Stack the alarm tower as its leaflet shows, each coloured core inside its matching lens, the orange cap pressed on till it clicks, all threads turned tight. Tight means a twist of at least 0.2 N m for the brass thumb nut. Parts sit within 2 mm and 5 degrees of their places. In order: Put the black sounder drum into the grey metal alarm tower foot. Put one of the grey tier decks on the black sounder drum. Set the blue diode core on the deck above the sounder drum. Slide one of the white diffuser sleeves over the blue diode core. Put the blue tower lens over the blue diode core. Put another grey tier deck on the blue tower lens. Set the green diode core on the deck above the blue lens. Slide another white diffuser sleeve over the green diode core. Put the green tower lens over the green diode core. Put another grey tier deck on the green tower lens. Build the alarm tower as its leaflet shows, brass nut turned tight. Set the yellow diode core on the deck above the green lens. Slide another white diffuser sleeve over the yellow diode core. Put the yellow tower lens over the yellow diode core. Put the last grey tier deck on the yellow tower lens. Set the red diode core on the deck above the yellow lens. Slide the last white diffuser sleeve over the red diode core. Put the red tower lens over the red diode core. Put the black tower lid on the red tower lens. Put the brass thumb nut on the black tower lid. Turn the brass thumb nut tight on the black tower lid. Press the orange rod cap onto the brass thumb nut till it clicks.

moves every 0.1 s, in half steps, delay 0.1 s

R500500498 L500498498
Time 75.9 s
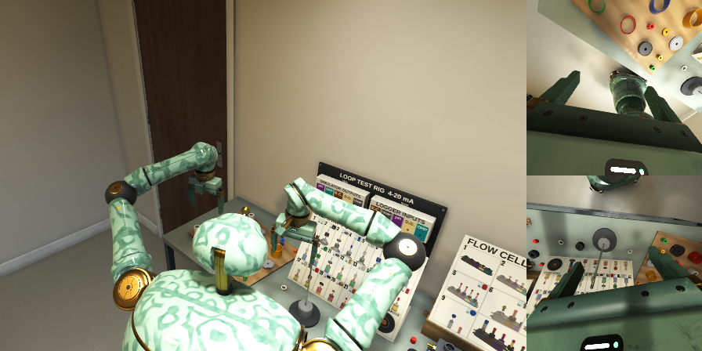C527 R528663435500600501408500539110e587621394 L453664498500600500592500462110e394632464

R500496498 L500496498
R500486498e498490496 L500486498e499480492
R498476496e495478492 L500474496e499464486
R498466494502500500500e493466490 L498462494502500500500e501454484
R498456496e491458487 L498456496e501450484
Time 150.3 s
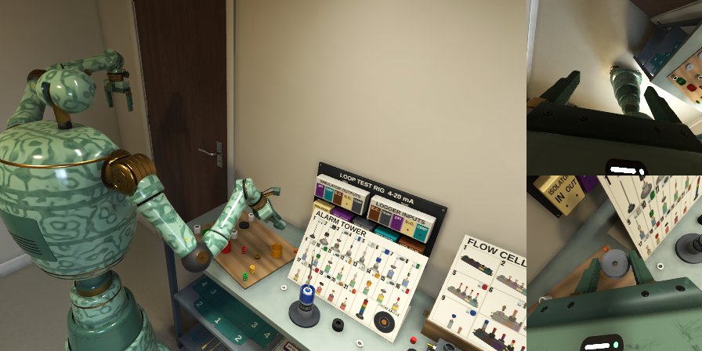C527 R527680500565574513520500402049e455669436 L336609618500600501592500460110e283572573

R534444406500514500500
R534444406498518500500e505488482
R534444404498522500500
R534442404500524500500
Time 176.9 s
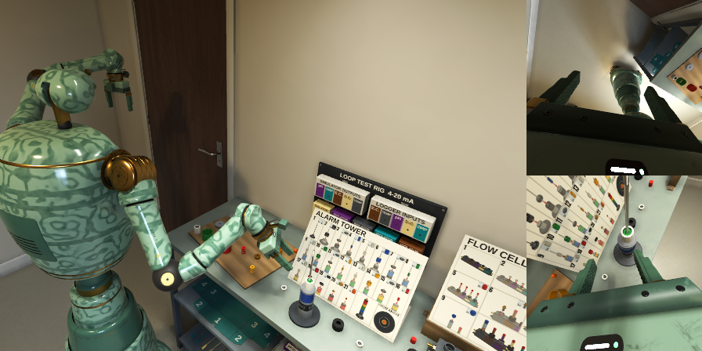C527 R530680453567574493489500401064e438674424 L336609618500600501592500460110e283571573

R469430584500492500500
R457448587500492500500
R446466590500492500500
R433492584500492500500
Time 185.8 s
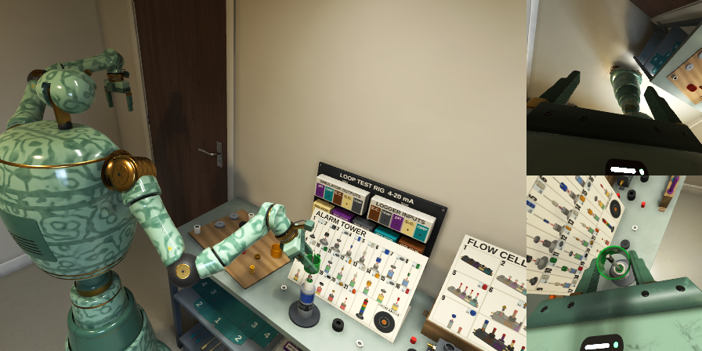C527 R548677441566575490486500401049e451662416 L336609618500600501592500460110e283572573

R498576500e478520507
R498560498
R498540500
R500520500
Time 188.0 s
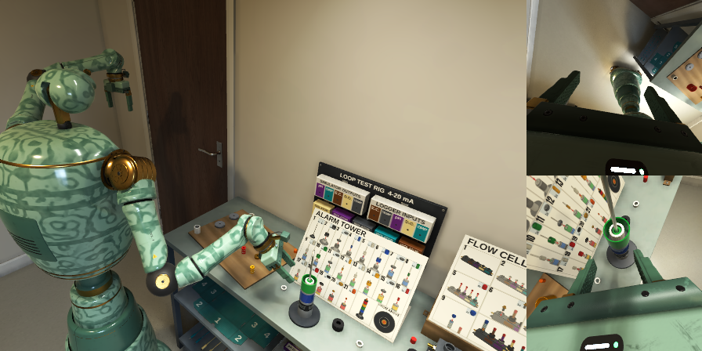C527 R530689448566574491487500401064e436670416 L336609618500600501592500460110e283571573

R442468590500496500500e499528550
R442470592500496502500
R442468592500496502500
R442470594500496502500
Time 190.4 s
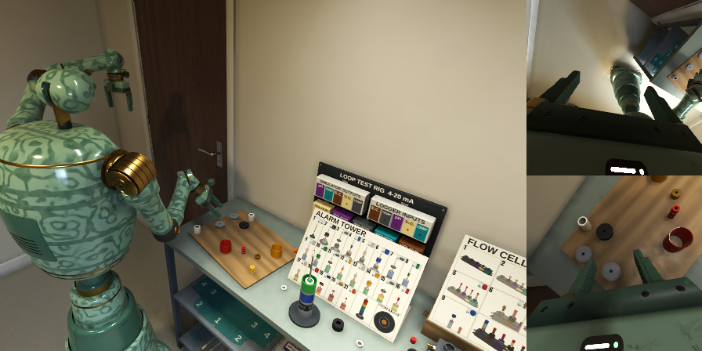C527 R460707557567574500501500400064e418681485 L336609618500600501592500460110e283572573

R495540518502498502500
R504522502
R504508498
hold
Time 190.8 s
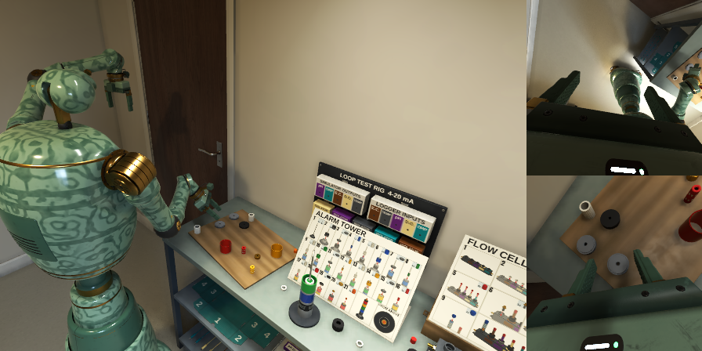C527 R458714561567574501501500400064e419679488 L337609618500600501592500460110e283572573

hold
R504510500
R508524499
R510542499
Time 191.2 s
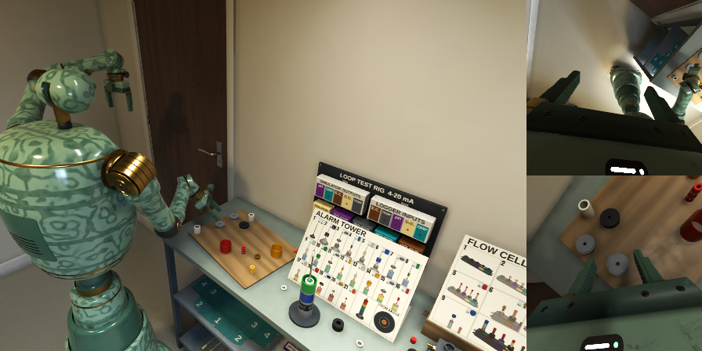C527 R459716561567574501502500400064e419679488 L336609618500600501592500460110e283572573

R510554499
R506548500498498500500
R502532498
R498518498
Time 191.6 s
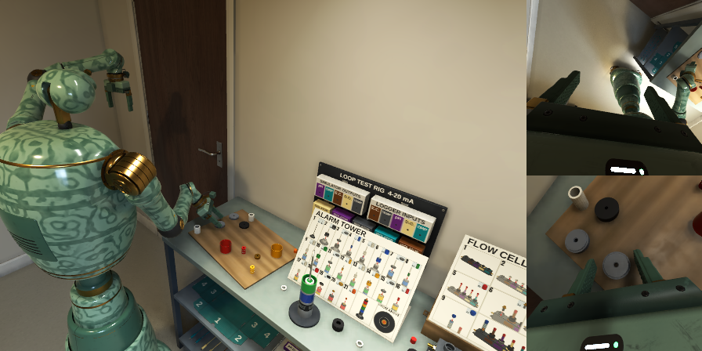C527 R461726562567574501502499400064e422678489 L337609618500600501592500460110e283572573

R498512498
hold
hold
R500498500502500500482
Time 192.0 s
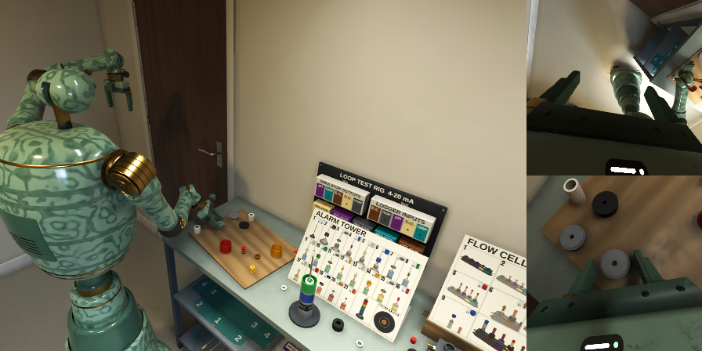C527 R460728561567574501502499400064e422678489 L336609618500600501592500460110e283572573

hold
hold
hold
hold
hold
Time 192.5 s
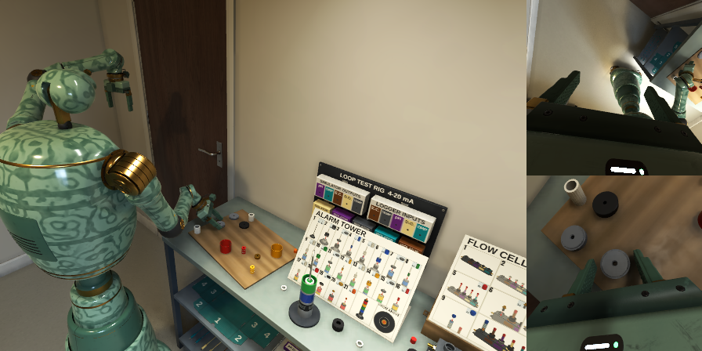C527 R460728561567574502502500400064e422678488 L336609618500600501592500460110e283572573

hold
hold
R500496500500500500496
R500484500
R500464500
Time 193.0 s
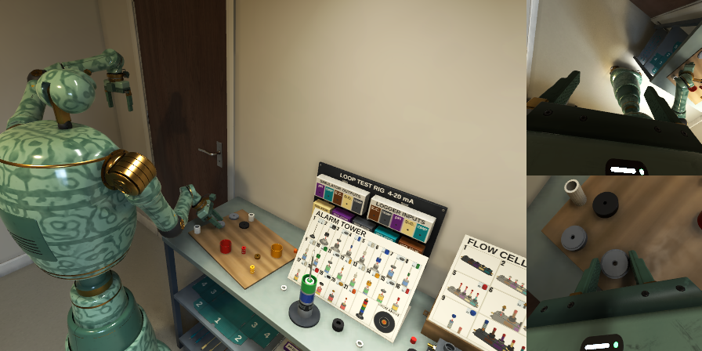C527 R460727562567574502502500400049e422678488 L336609618500600501592500460110e283572573

R502434498
R505412492
R522416469e503508480
R540432441498504498500e514514461
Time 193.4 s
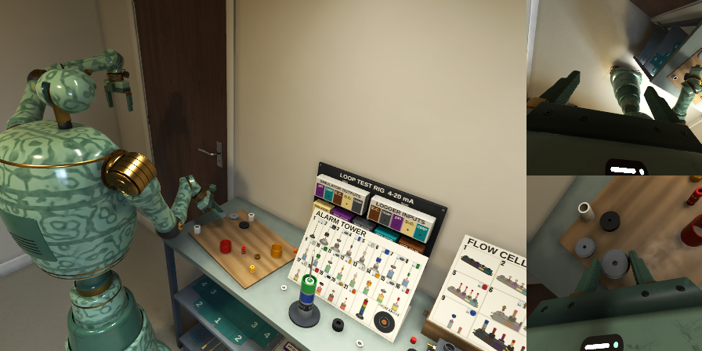C527 R461713560566575502503501400049e420679487 L336609618500600501592500460110e283572573

R557450422
R563464414500504500500
R565470412
R565470412498504500500
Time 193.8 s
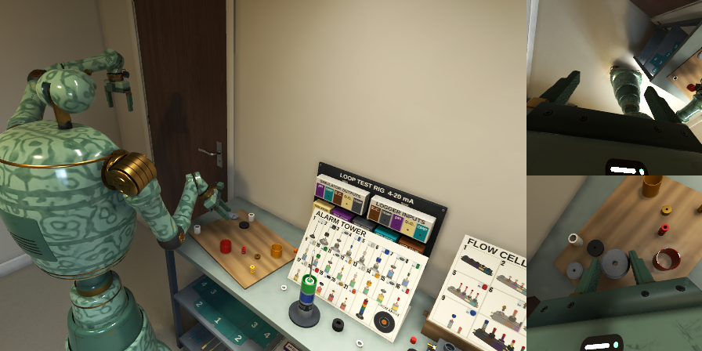C527 R473703544566575501501501400049e424682477 L337609618500600501592500460110e283572573

R565470412
R565472412
R565472412500504498500
R565470412
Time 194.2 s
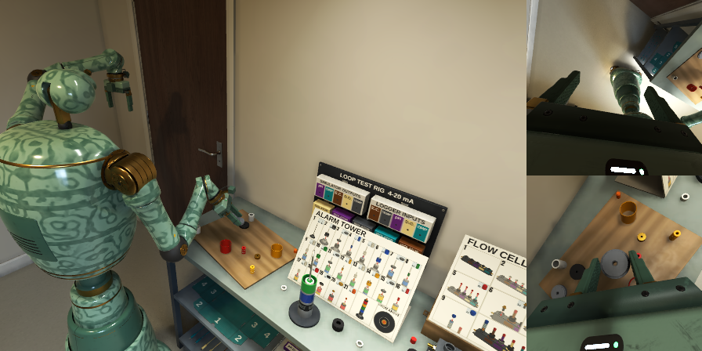C527 R486697526566575500499500400049e430684463 L336609618500600501592500460110e283572573

R563470412
R563470412500502500500
R563470412500504500500
R563470412
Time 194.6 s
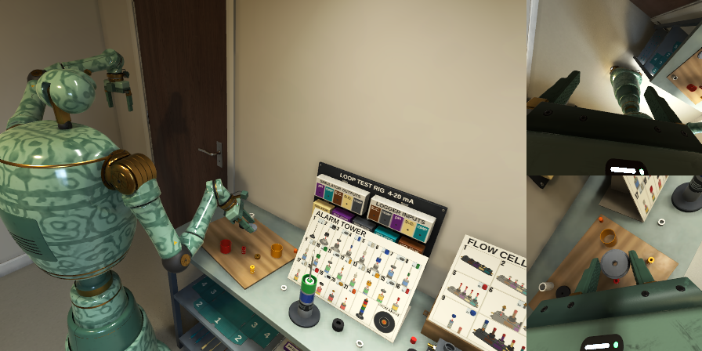C527 R499691507567575499498500400049e436682449 L336609618500600501592500460110e283572573

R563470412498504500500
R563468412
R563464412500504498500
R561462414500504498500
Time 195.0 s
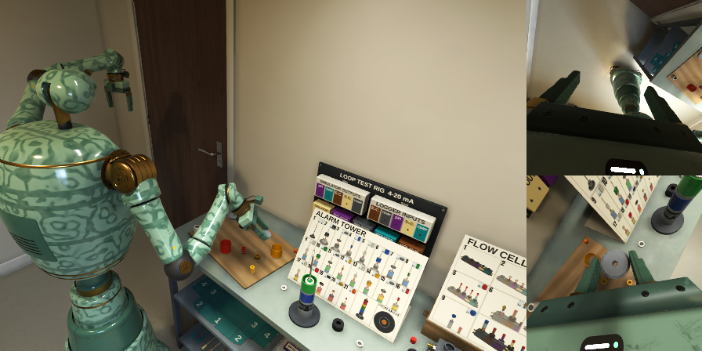C527 R513685489566575497496500400049e441677437 L336609618500600501592500460110e283572573

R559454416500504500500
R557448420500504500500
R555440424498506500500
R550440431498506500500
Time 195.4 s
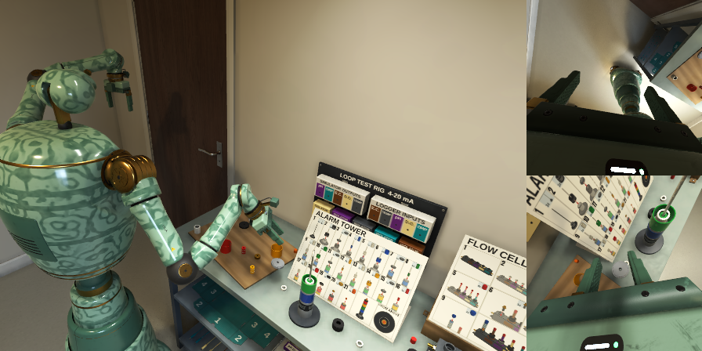C527 R525675472566575496493500400045e447671427 L336609618500600501592500460110e283572573

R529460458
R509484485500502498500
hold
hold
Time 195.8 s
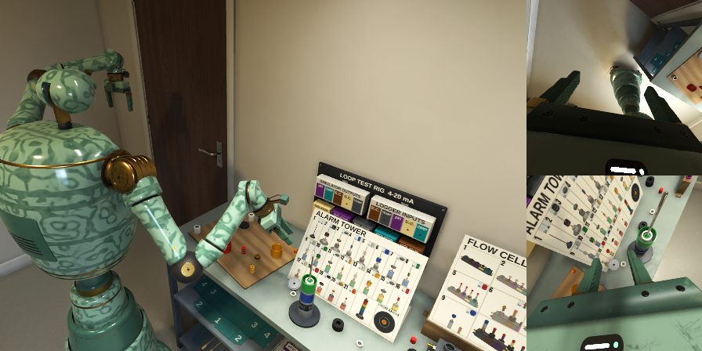C527 R530668464566574494491500400045e451667425 L337609618500600501592500460110e283572573

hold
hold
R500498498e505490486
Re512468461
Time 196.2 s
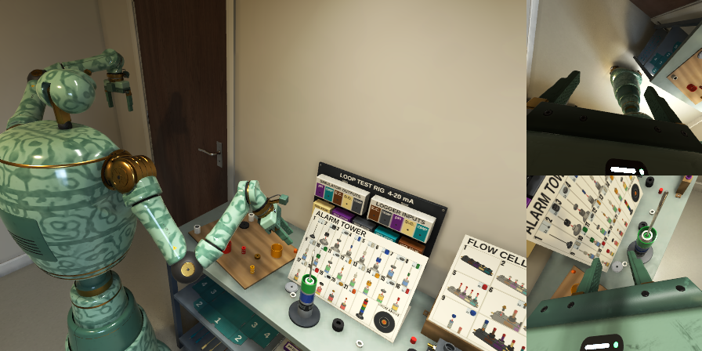C527 R530668464567574494491500400045e451668425 L337609618500600501592500460110e283572573

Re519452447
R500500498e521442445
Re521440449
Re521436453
